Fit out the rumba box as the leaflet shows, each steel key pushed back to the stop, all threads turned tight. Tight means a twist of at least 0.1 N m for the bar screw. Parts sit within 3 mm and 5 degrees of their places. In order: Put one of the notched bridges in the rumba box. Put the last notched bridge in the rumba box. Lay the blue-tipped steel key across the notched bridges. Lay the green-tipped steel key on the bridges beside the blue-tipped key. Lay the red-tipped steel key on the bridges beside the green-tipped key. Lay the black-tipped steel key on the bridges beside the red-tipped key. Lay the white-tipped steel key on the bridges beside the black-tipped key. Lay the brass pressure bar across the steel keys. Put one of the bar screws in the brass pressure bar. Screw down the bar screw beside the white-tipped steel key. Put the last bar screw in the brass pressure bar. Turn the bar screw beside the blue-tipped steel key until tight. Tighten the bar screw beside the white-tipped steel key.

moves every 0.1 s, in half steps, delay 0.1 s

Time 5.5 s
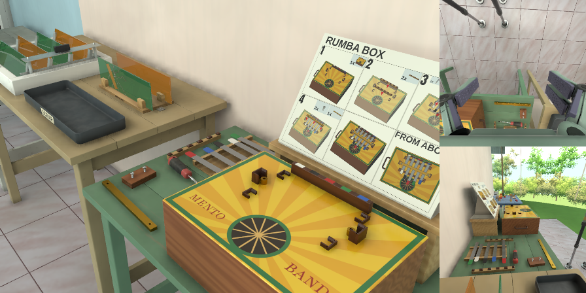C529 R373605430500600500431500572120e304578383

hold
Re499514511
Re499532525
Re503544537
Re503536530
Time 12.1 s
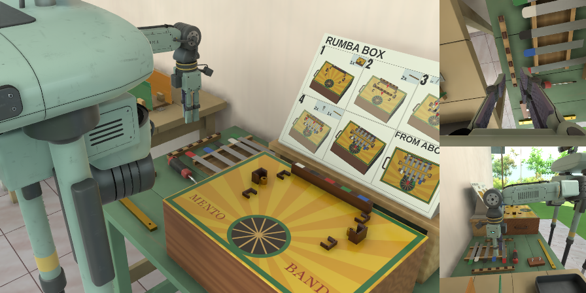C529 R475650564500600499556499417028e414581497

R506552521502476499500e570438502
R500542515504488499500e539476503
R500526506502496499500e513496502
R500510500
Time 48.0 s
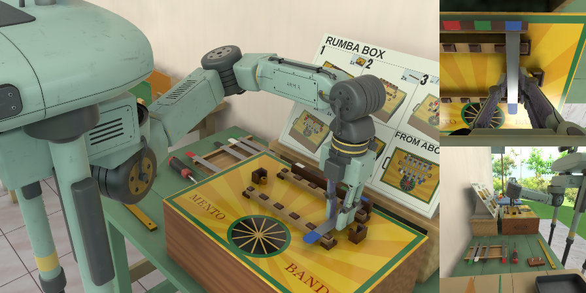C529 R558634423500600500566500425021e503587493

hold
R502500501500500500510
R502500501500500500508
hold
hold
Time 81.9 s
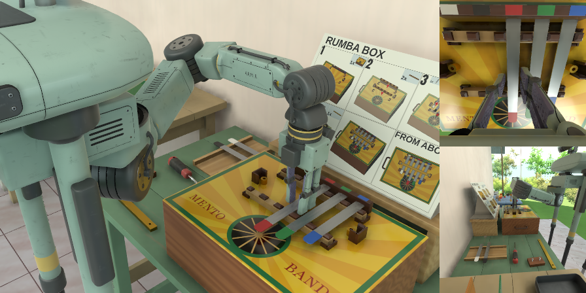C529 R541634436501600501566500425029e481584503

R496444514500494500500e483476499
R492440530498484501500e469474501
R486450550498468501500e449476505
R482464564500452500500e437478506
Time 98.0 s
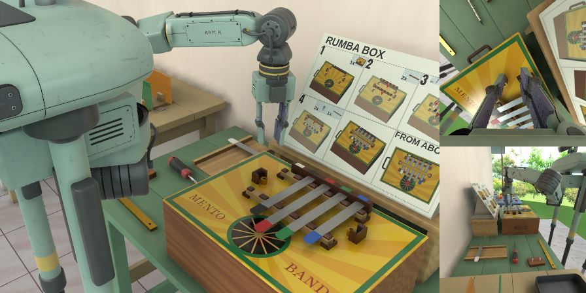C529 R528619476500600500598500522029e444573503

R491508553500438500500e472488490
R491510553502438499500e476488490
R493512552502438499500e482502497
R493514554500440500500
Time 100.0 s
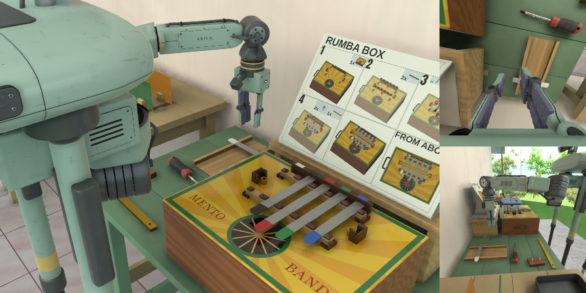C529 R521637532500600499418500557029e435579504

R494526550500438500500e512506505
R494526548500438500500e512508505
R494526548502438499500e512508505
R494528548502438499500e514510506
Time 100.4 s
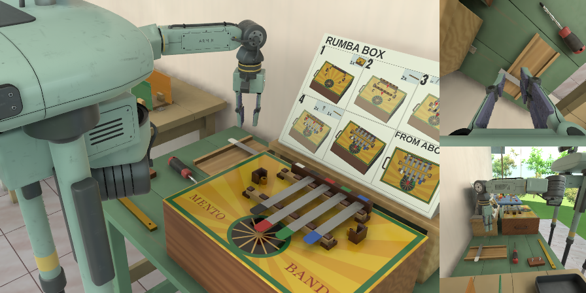C529 R519642543500600499401500515029e437580505

R495530545500438500500e517514507
R495532545500438500500e519514507
R496538547502440501500
R493546552502442501500
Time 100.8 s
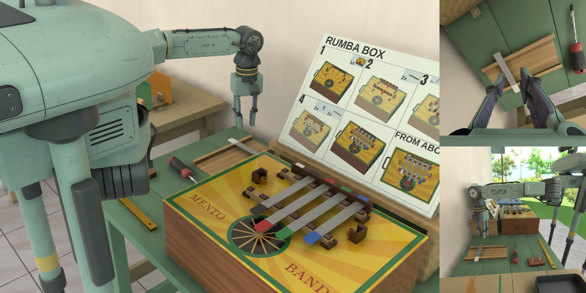C529 R518649553500600499405500469029e441583506

R494554550502450499500
R494564542500462500500
R497556526500478500500e514526506
R500532513e504510501
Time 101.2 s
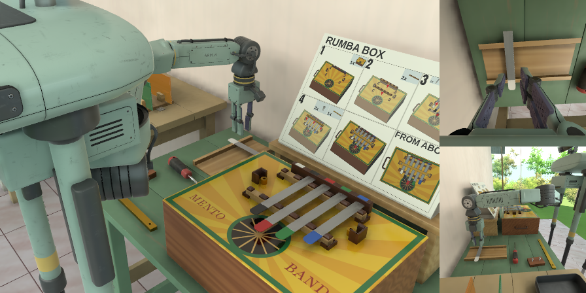C529 R517660563499600499422499437029e446590508

Re498500499
hold
hold
R500516500
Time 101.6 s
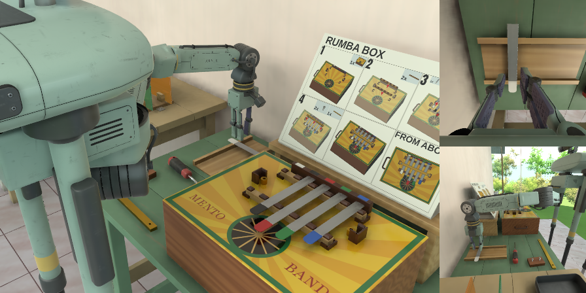C529 R517664564500600500425500434029e447591509

R500528500
R500524500
hold
hold
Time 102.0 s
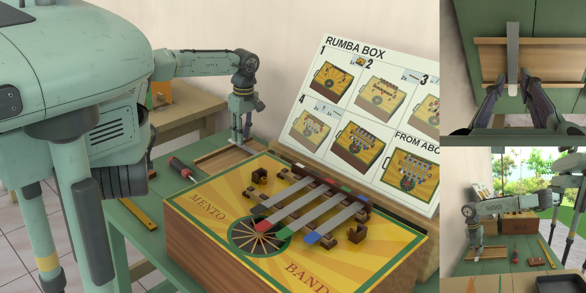C529 R517668564500600500425499434029e447594509

hold
hold
R500512500
R500522500
R500528500
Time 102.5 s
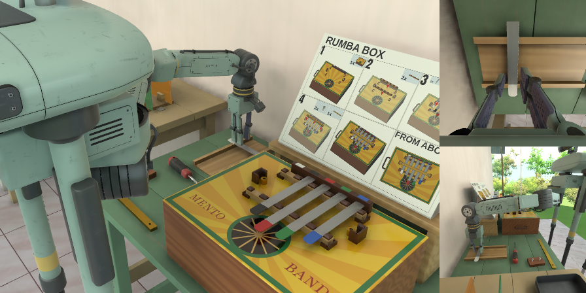C529 R517669564500600500425500434029e447594509

R500524500502498499500
R500514500
R500504500500500500500
R500500500
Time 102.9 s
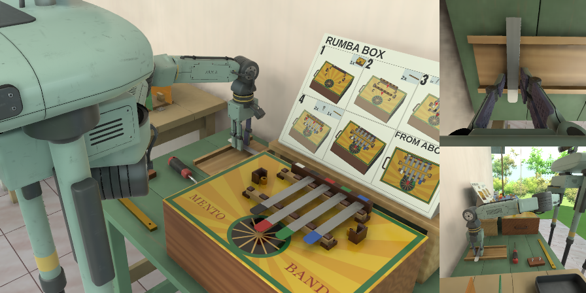C529 R517674565500600501425500433029e447597509

hold
R500500500500500500471
hold
hold
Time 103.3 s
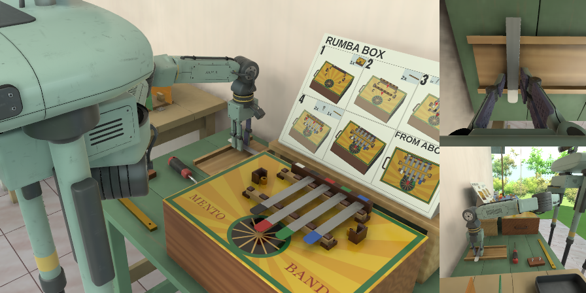C529 R517674564500600500425500434028e447597509

hold
hold
hold
hold
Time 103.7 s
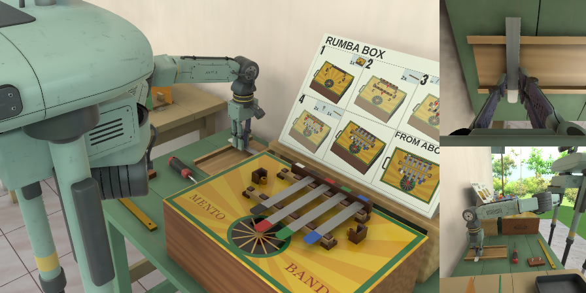C529 R517674564500600500425500434021e447597509

hold
R500496500
R500480500
R500460500
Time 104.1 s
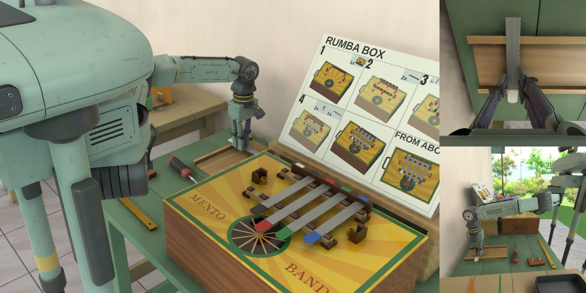C529 R517673565500600500425500434021e447597509

R500432500e498458492
R500410500
R498390499
R498384499
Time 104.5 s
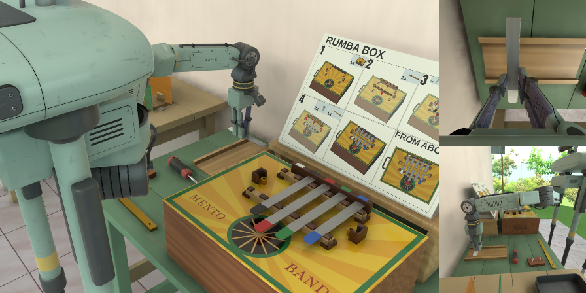C529 R517660564500600501425500434021e446589508

R497378497e506442486
R494384494e505442482
R488400487e495450483
R477428480
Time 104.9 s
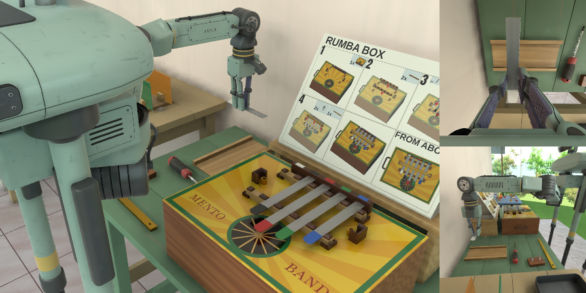C529 R516635564500600501425500434021e447578505

R466462471
R463490467e446506493
R472512475
R483524486
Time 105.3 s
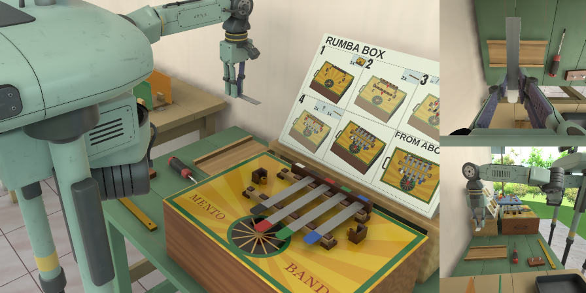C529 R510625558500600501425500434021e439573503

R494518494
hold
R500500500
hold
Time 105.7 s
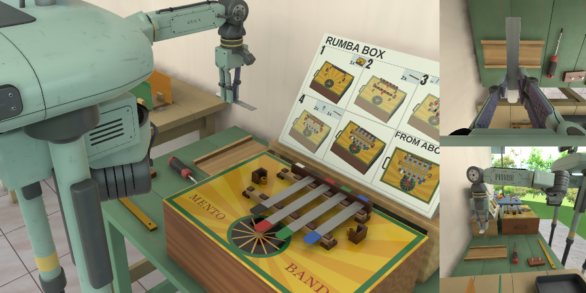C529 R507629556500600500425500434021e435575503

B499500500
B494496500
B484489500
B472480500
B462474500
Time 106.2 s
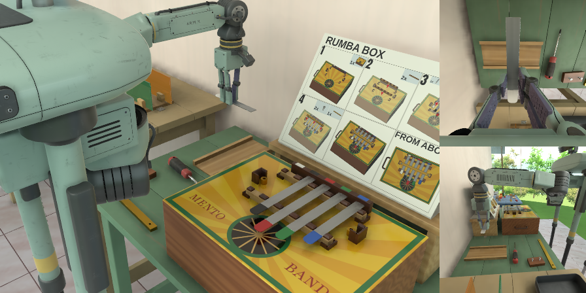C529 R506629553500600500425499434021e434575499

B455469500
B450466500
B448464500
B450466500
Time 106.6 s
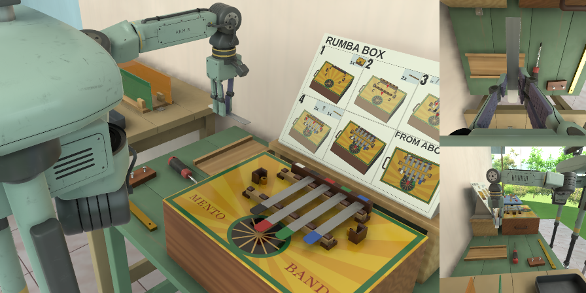C529 R501629531500600500425500434021e429575478

B455469500
B462474500
B472480501
B483488501
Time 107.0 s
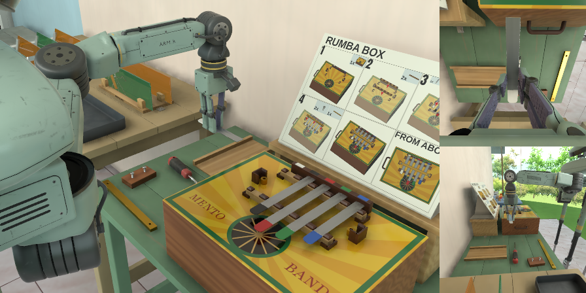C529 R495628508500600500425500434021e423575455

hold
hold
hold
hold
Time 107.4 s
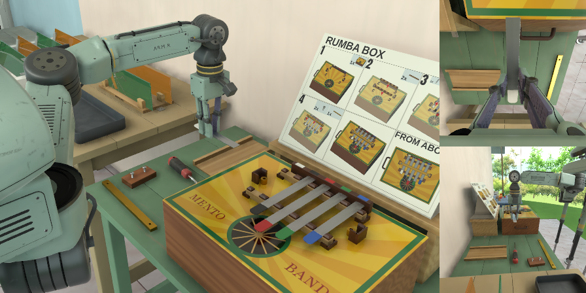C529 R494629503500600500425500433021e421575449

hold
hold
hold
R501484498500506500500
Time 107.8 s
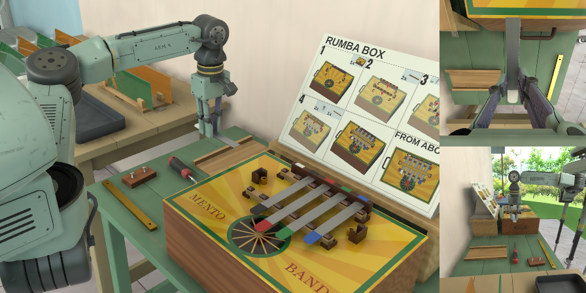C529 R494629503500600500425500433021e422575450

R504468493500516500500
R509460487500530500500
R511464482500544500500
R515470479500556500500e505490496
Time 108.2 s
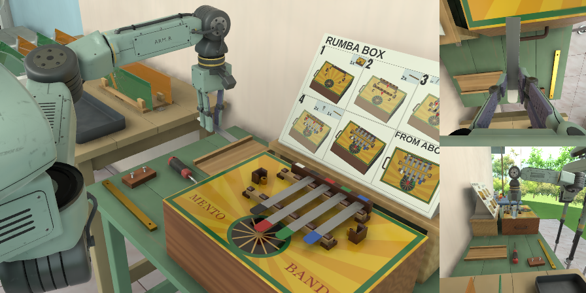C529 R495622501500600500416500446021e422574449

R515476479500562500500e503492497
R513480479500562500500e504498501
R513482479500564500500e502502501
R515482479498564501500e507502502
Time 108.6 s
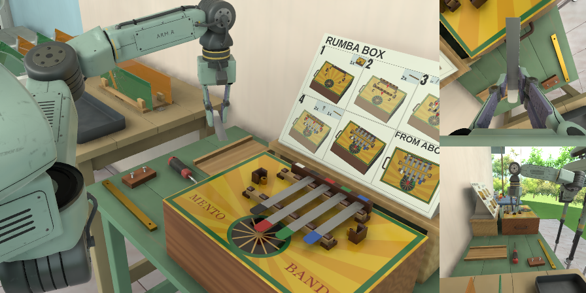C529 R498617497500600501401500489021e423572449

R514484477498564501500e505504503
R514486477500562500500e502504501
R514488477500562500500e502504501
R516488476500564500500e505504503
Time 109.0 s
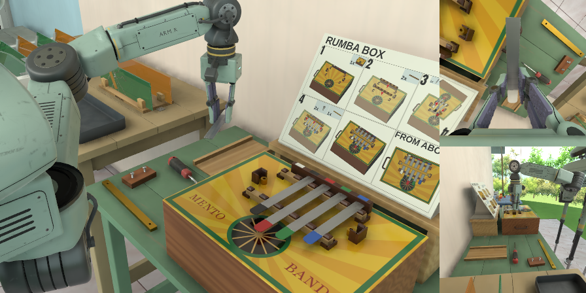C529 R501614492500600500407500536021e424573449

R516490476500564500500e505504503
R515492474500562500500e505506503
R515492474500562500500e506508505
R517494474498564501500e507508504
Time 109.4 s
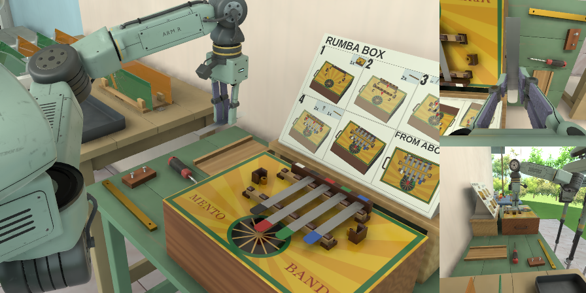C529 R504612487500600501433500574021e425574450

R515496474498564501500e507508504
R515498474500564500500e506512505
R517498472500566500500e505508503
R517500472500564500500
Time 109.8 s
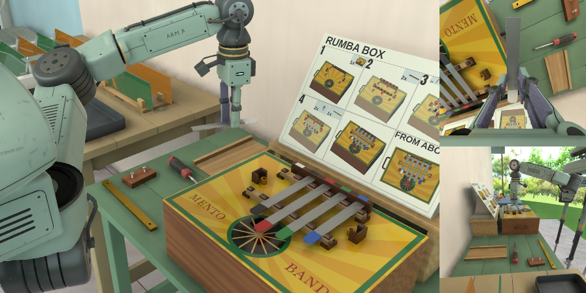C529 R508611481500600500475500597021e426576451

R515500474500562500500
R515502474500564500500
R515502474500566500500e509506503
R515502474500564500500e503484495
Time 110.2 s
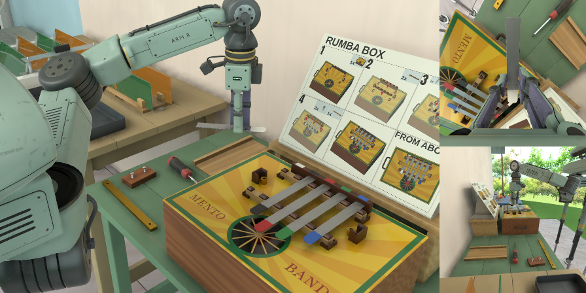C529 R511611475500600500521500598021e428579452

R517502472500564500500e505482494
R517502472500564500500e506500500
R515506473498564499500e508514506
R515506474498564501500e512516507
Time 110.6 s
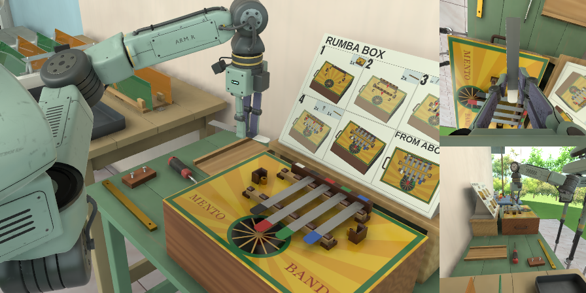C529 R515612470500600500564500577021e430577452

R515504474500562500500e508496500
R515506474500564500500e505488496
R515506474500566500500e508496500
R515508474500564500500e512510505
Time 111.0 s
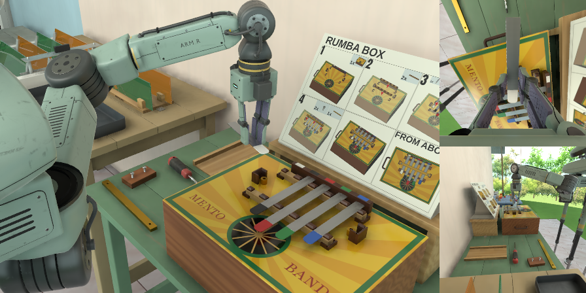C529 R518613464500600500592500539021e432577452

R515510474500564500500e512516507
R515510474499562498500e509502502
R513512475499562498500e505490496
R513512475500564500500e508498500
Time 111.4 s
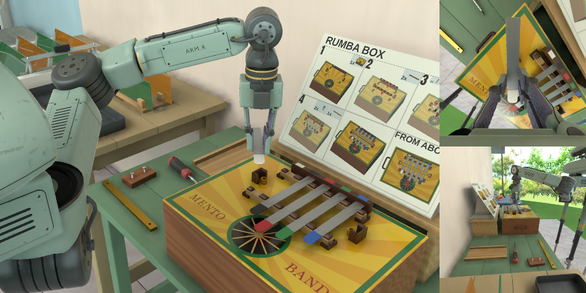C529 R521616459500600500600500493021e434579453

R514514477500564500500e512514505
R515518479500564500500e515522508
R513524479500562500500e507510504
R513530479499556498500e502496499
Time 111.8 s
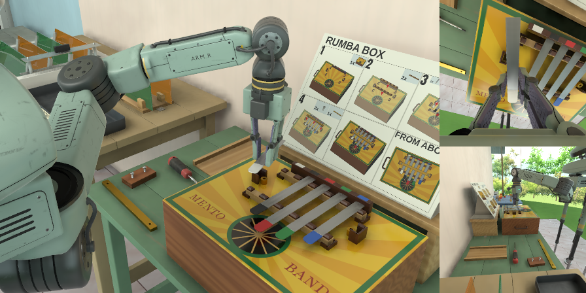C529 R524619454500600500585500448021e436581453

R511538480499544498500e502506501
R507540488500528500500e499518504
R503540495500514500500e502520506
R502524499
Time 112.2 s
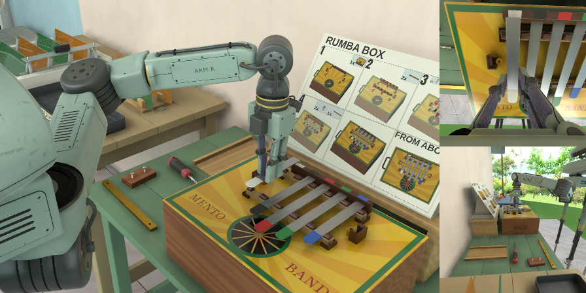C529 R526627451500600500567500426021e437582454

R499508498
hold
hold
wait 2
R501512502502502499500
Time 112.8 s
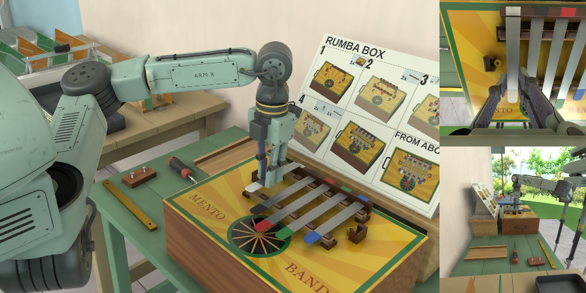C529 R526629450500600499567500426021e437584454

R501522502
R501526502
R502520501
R503512503
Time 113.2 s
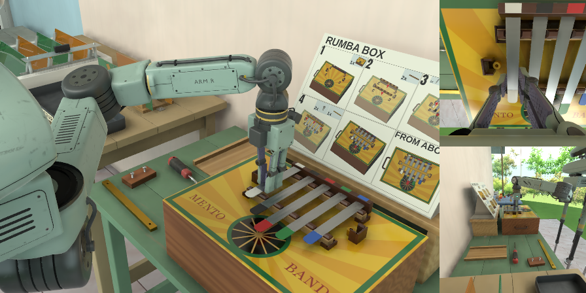C529 R526633451500600500566500425021e437586455

R506504505
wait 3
R500500500500500500500
hold
hold
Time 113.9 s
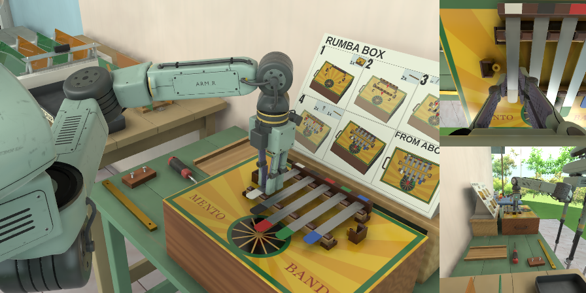C529 R526634451500600500566500425021e437587455

hold
R500500500500500500510
R500500500500500500508
hold
hold
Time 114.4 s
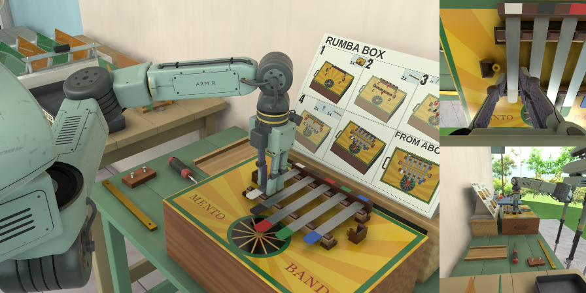C529 R526634451500600500566500425029e437587455

R501494502
R503476503
R497456505500496500500
R482444510500488500500
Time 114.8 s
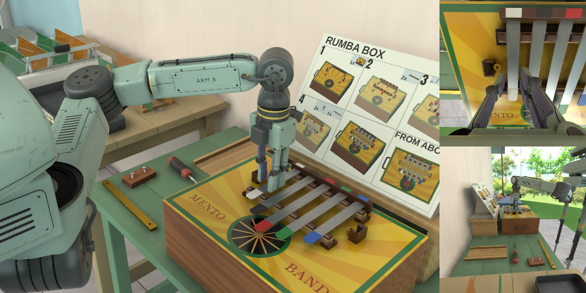C529 R527631451500600500566500425029e438586455

R466446519500474500500e470468490
R453460525500456500500e457468488
R447474526500444500500e448474487
R451488525500438500500e452482487
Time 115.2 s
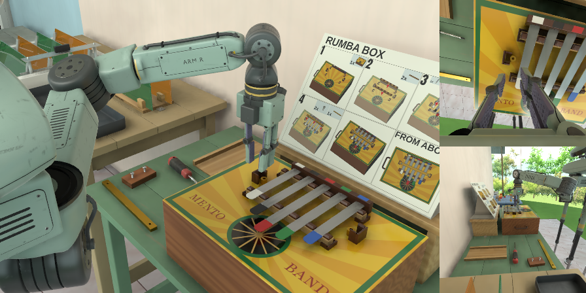C529 R519621455500600500582500443029e432580453

R455494524498436501500e459484487
R456500522498436501500e459486487
R456504522500436500500e458486486
R456510522500436500500e458490486
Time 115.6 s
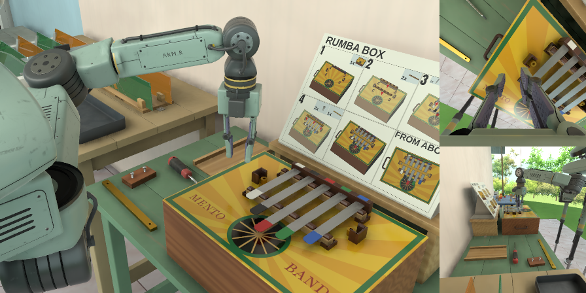C529 R509620460500600500599500487029e422576450

R458512519501436502500e462488484
R458512519501436502500e462490484
R458512519500436500500e461490482
R458514519500436500500e461492482
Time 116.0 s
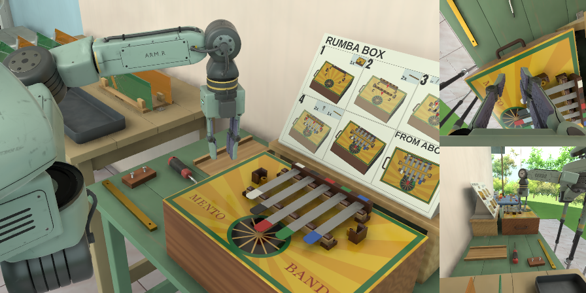C529 R500622465500600501594500534029e413574447

R458516519498436501500e465490481
R458516519498436501500e464502486
R460516518500438500500e467520493
R460518518500436500500e467520493
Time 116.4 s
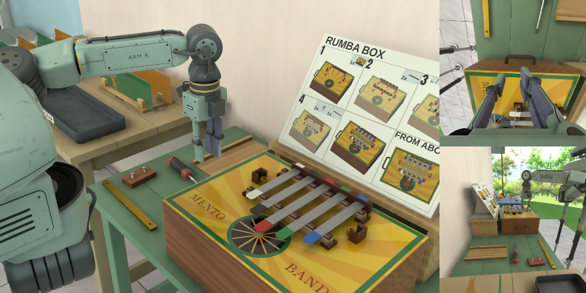C529 R491626469500600500568500573029e406573443

R460518518500436500500e469504486
R460518518500436500500e471494481
R459518517501436502500e471492480
R458518519500436500500e473506485
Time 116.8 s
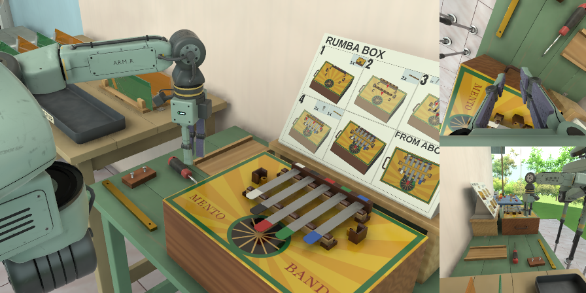C529 R482630472500600500527500596029e399575441

R458520519500436500500e470524492
R460522518500436500500
R459520517500434500500
R459520517500436500500
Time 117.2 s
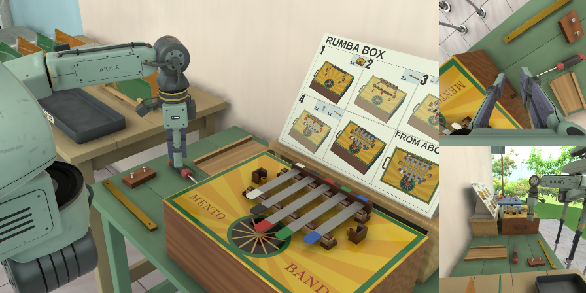C529 R474634476500600500480500598029e392578438

R462520518500436500500e480494483
R462522518500436500500e482492482
R461520516500438500500e482492482
R459522517500436500500e482494482
